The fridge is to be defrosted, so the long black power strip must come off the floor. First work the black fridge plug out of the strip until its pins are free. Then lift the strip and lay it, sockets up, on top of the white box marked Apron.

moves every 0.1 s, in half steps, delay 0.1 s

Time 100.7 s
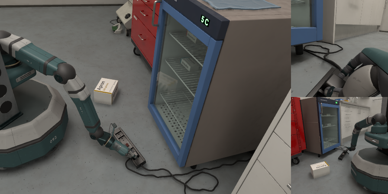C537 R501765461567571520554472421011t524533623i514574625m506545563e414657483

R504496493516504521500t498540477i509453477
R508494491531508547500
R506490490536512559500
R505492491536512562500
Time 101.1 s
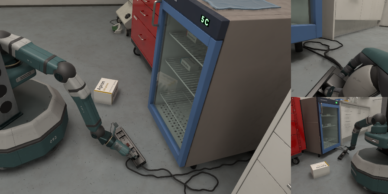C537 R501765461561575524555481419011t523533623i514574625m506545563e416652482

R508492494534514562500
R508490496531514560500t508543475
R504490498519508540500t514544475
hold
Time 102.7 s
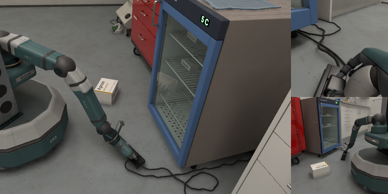C537 R501764460544584532553504416013t515531624i516573624m506545563e416646482

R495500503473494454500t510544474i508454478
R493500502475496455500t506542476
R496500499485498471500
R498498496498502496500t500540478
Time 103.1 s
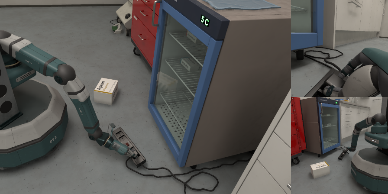C537 R501764461570569519553467422011t526534623i514574625m506545563e414657483

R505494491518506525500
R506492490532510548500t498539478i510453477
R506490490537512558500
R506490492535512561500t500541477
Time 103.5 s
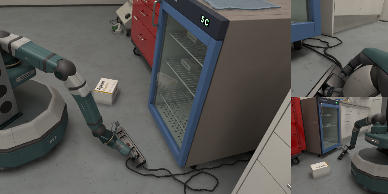C537 R502764460558577526555487417012t523533624i514574624m506545563e416651482

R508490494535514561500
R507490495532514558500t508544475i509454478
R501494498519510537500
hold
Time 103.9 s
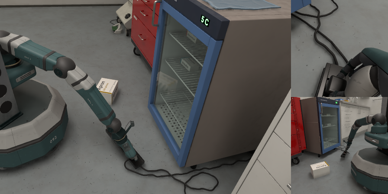C537 R502763460522587544541533415013t511531624i516573624m506545563e416647482

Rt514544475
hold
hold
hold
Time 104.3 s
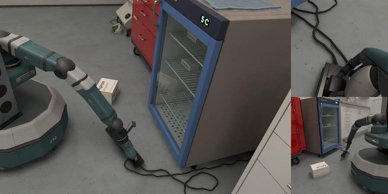C537 R502763459521587545540534415013t511531624i516573624m506545563e416648482

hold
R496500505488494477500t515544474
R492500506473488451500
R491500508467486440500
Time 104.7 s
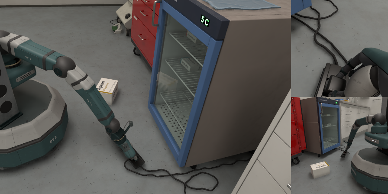C537 R502764459531586540547523415013t513531624i516573624m506545563e416646481

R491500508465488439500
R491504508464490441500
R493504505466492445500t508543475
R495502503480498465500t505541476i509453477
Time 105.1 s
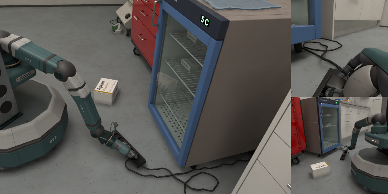C537 R501764460564573522555476420011t522533623i514574625m506545563e415652482

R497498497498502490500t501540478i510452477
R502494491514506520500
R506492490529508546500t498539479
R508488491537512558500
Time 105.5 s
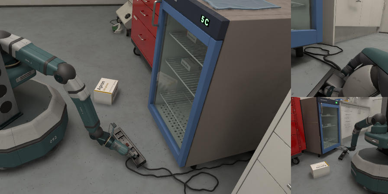C537 R501764461563574523555479419011t523533623i514574625m506545563e415656483

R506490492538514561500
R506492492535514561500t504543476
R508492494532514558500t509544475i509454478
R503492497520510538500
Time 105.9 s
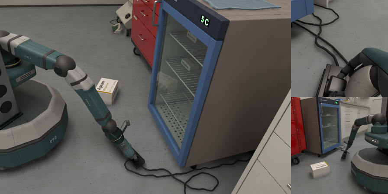C537 R502764460530586541545525414013t510531624i515573624m506545563e416645482

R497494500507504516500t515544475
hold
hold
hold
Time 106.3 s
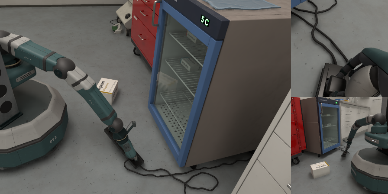C537 R502763460521587545540535415013t511531624i516573624m506545563e416648482

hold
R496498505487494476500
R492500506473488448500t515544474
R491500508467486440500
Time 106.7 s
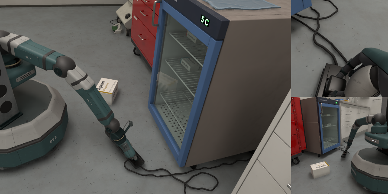C537 R502763460531586540547522415013t512531624i516573624m506545563e416646482

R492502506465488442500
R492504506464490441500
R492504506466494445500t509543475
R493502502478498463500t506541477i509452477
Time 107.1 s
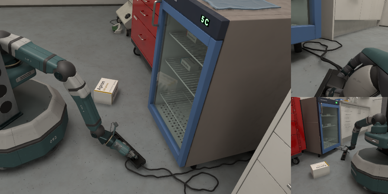C537 R501764460564573522555476420011t521534623i514575625m506545563e415652482

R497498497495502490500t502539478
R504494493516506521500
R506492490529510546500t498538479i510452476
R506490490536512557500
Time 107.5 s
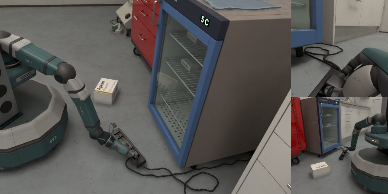C537 R502764461563574524555480419011t523534623i514575625m506545563e415655483

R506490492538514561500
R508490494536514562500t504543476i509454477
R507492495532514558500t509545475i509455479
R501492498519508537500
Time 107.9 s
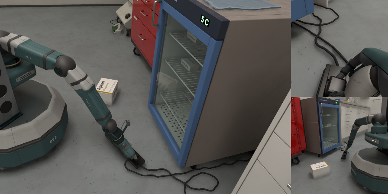C537 R502763460530586541545525414013t511530624i516572624m506545563e416645482

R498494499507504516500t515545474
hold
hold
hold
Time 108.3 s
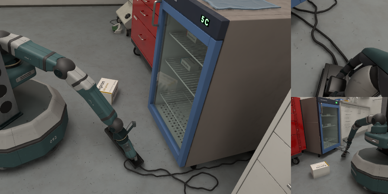C537 R502763459521587545539535415013t511530624i516572624m506545563e416648482

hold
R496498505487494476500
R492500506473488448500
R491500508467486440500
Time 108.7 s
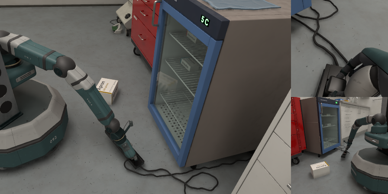C537 R502763460531586540547523414013t512530624i515572624m506545563e416646482

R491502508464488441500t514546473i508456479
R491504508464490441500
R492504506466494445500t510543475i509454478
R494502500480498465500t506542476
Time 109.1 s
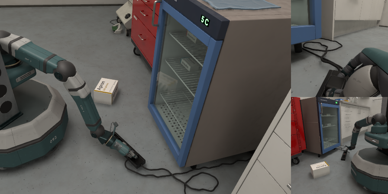C537 R501764460565573522555476420012t521533623i514574625m506545563e415652482

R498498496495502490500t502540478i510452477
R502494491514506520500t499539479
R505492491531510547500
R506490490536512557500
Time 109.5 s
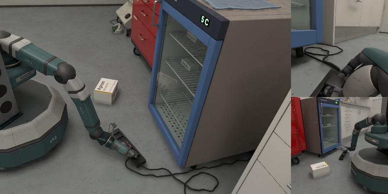C537 R501764461566572522554474420011t524534623i514574625m506545563e415656483

R506490492536514559500t501541477
R508490494536514562500
R508490494532514561500t508544475
R501494496519510540500
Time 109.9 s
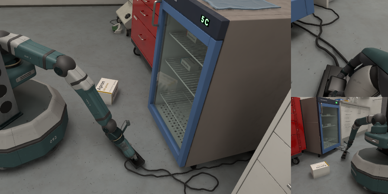C537 R502763460530586541545525414013t511531624i515573624m506545563e416645482

hold
hold
hold
Rt514544475
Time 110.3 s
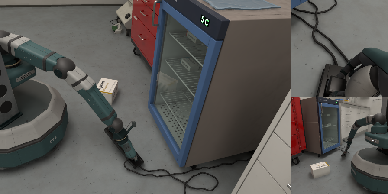C537 R502763459522587545540534415013t511531624i515573624m506545563e416648482

hold
R499496504498500496500
R496498505488494474500
R493500505475488452500
R490500505467486443500
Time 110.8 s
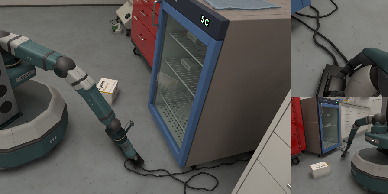C537 R502763460529586541545526414013t512531624i515573624m506545563e416646482

R491502508464488441500
R491504508464490441500
R493504505467494446500
R494500500480498465500t507542476
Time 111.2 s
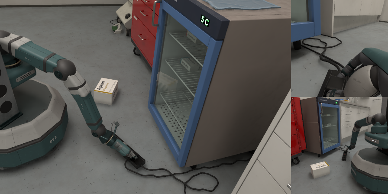C537 R501764460562575524555480419012t517532624i514574625m506545563e415652482

R498498496496502492500t504539478i510451476
R503494490516506524500
R506492490532510548500t500538479
R506490490537512558500
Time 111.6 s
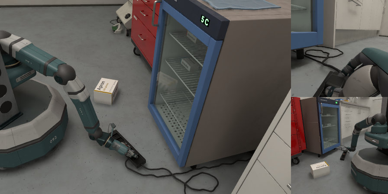C537 R501764461565572522554475420011t522534623i514575625m506545563e415655483

R506492490535514561500
R508490491535514561500t506542476
R507490495530514557500
R501492498519510537500t514544475i508454478
